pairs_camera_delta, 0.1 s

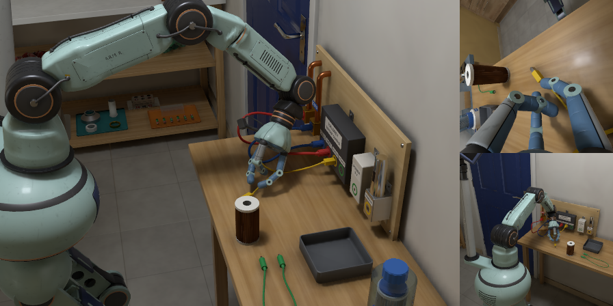R 63 67 1530, -42 90 -8, 46 29 84, 24, tips 0 26 111, 14 8 147, -15 9 147. Base. Camera 920, -3 -84 -53

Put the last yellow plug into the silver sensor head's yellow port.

position x=-3 y=+5 z=-1 thumb thumb_x=+0 thumb_y=+0 thumb_z=+0 index index_x=+0 index_y=-1 index_z=+0 middle middle_x=+0 middle_y=+0 middle_z=+0 | base forward=+0 left=+0 turn_left=+0.0
